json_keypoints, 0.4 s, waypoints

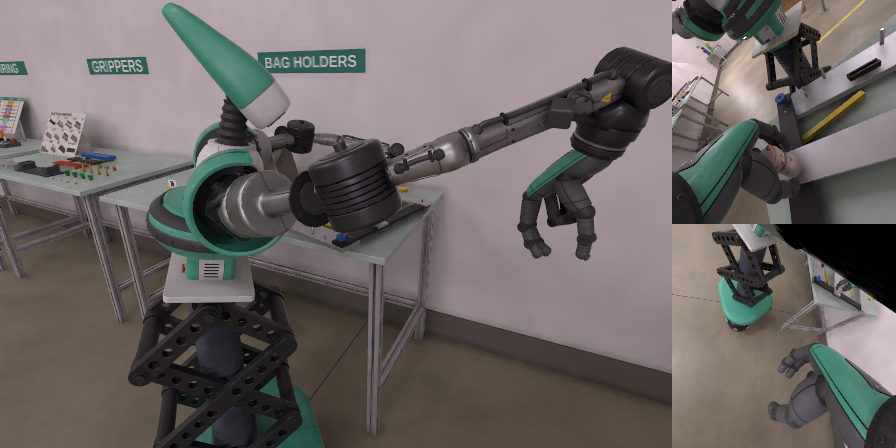R 472 -525 305, 7 -34 -94, -16 92 -35, 44, tips 15 17 124, 24 76 125, 6 77 126, -10 40 66, -22 39 60. L 519 248 62, 0 1 -100, 75 66 0, 44, tips 15 -17 125, 24 -76 125, 6 -76 125, -10 -41 63, -21 -39 57. Base. Camera 47 -897 545, 25 89 -38, 96 -28 -2
{"right": {"points": [464.0, -484.3, 417.3, 476.9, -555.0, 316.0, 466.7, -495.5, 293.6], "thumb": [15.3, 17.0, 124.2], "index": [24.0, 76.3, 125.3], "middle": [5.9, 76.7, 125.6], "ring": [-9.9, 40.3, 66.3], "little": [-21.6, 38.8, 59.7]}, "left": {"points": [518.8, 247.2, 182.2, 542.7, 269.0, 62.2, 494.5, 226.8, 62.1], "thumb": [15.0, -16.9, 124.6], "index": [23.5, -76.0, 125.5], "middle": [6.5, -75.9, 125.2], "ring": [-9.6, -40.7, 63.1], "little": [-21.4, -39.4, 57.0]}, "base": [0.0, 0.0, 0.000]}

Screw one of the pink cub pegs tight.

{"right": {"points": [464.5, -484.2, 417.3, 476.8, -554.9, 315.9, 466.4, -495.3, 293.6]}, "left": {"points": [517.8, 248.3, 182.5, 514.3, 279.6, 62.4, 521.3, 216.0, 62.7], "thumb": [14.7, -17.4, 124.6], "index": [23.5, -76.1, 125.5], "middle": [6.5, -76.0, 125.1], "ring": [-9.6, -40.2, 65.4], "little": [-21.5, -39.4, 59.7]}, "base": [0.0, -0.2, 0.001]}
